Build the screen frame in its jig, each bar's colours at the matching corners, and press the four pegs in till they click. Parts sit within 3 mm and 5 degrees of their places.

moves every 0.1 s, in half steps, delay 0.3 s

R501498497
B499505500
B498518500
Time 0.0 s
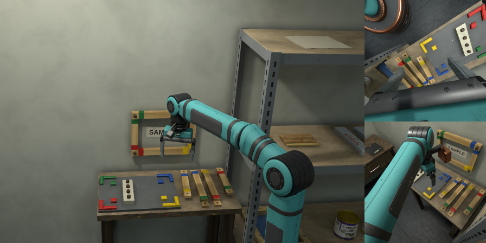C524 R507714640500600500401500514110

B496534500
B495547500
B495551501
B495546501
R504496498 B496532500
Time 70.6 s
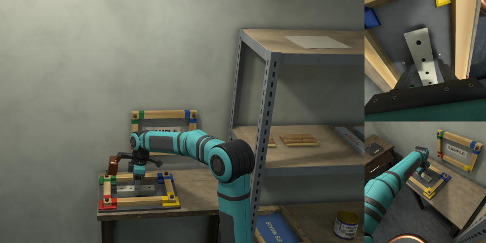C524 R464763655489599498516500401062

R498498496501500502460
R499498498500500500490
R499498498500500500490
R499498498500500500490
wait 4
R501482497
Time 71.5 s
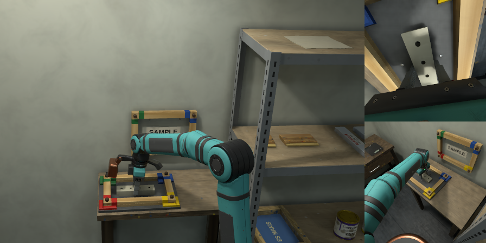C524 R464765655488599498515500401044

R501466497500504500500
R498446496499522498500
R494430496501546497500
R490432494501570493500
R488454493500586491500
R485472492497594490500
R485486492497598490500
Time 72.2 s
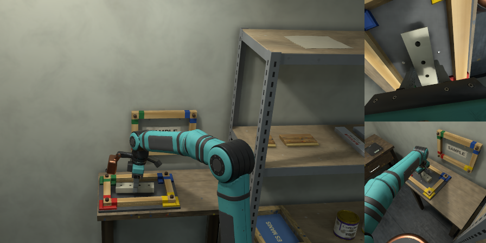C524 R463761654489599498506499400044

R484488490496600491500
R486488489494600492500
R485488487492600493500
R485490487492598493500
R484492490493590495500
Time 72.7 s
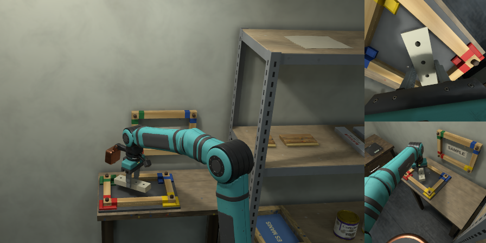C524 R460756653497600502446499416044

R487496491494580496500
R490502494495558498500
R495506494497538499500
hold
hold
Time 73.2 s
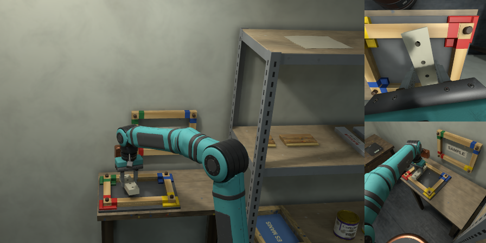C524 R457756651501600497406500467044

R501492497
hold
hold
hold
R502494499
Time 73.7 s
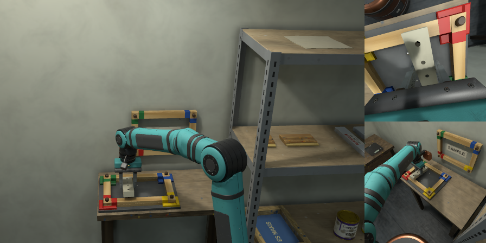C524 R456758651501600496402500483044

R502502499498500501500
R501506497
R501506497
R501502497
R503498496
